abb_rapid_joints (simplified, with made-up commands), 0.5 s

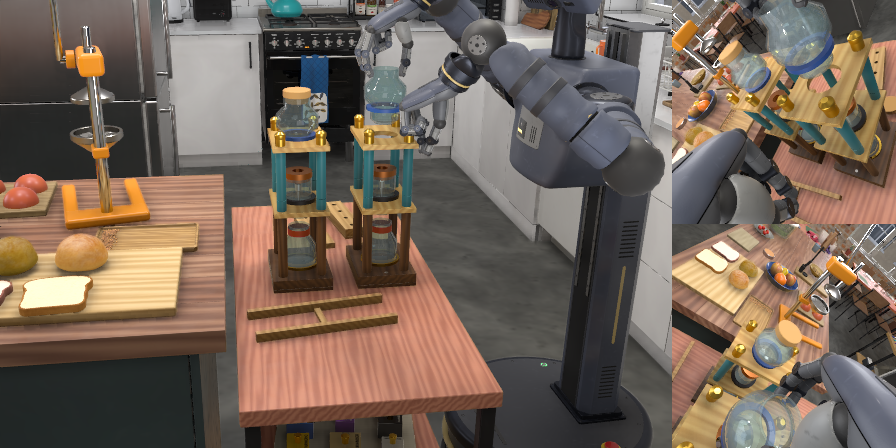R joints 132 -11 -89 60 -87 98 -101, 499 143 430, 0 0 -100, 99 -17 0, 45, tips 15 16 124, 24 75 125, 6 76 125, -10 42 56, -22 41 51. L joints 87 72 -51 106 103 -88 -3, 468 320 322, 0 0 -100, -76 65 0, 0, tips 13 -39 125, 18 -50 125, 6 -43 73, -10 -40 65, -21 -39 59. Torso joints 589. Base. Camera 865 1621 699, -17 -92 -36, -98 18 0
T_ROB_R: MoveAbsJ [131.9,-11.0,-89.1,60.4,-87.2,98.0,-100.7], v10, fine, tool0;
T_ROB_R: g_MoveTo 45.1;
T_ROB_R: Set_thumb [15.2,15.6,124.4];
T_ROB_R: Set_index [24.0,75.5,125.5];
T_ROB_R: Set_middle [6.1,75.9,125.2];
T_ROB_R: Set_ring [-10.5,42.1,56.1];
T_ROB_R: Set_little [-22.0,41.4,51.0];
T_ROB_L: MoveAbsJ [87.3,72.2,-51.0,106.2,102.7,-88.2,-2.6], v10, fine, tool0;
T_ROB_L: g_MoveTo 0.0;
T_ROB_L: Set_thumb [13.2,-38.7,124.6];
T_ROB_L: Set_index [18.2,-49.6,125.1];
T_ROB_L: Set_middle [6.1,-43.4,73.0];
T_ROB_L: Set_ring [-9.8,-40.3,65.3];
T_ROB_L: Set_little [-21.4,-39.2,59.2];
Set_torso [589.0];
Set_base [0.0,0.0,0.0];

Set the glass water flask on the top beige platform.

T_ROB_R: MoveAbsJ [131.0,-10.3,-89.5,62.8,-87.6,97.3,-99.2], v30, fine, tool0;
T_ROB_R: g_MoveTo 30.4;
T_ROB_R: Set_thumb [16.2,30.0,122.0];
T_ROB_R: Set_index [23.4,67.5,124.4];
T_ROB_R: Set_middle [6.0,67.9,123.2];
T_ROB_R: Set_ring [-10.2,41.9,56.3];
T_ROB_R: Set_little [-21.6,41.4,50.9];
T_ROB_L: MoveAbsJ [87.3,72.3,-51.0,106.3,102.7,-88.2,-2.6], v10, fine, tool0;
T_ROB_L: Set_thumb [14.3,-41.6,124.0];
T_ROB_L: Set_index [17.5,-52.3,125.3];
T_ROB_L: Set_middle [6.1,-43.4,72.9];
T_ROB_L: Set_ring [-9.9,-40.6,64.8];
T_ROB_L: Set_little [-20.4,-39.3,58.6];
